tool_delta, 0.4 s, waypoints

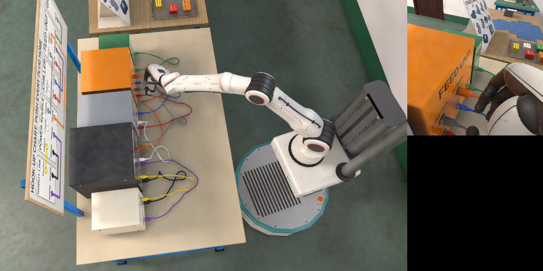R -254 1541 895, -45 89 -7, -13 0 99, 13, tips 24 42 154, 24 92 156, 9 62 105, -14 57 94, -31 55 85. Base. Camera 1683, 2 93 38, 100 -3 0

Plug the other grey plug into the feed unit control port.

R476500449500501500501t500499500i500501500m500500500r500500500l501501499 B500500500
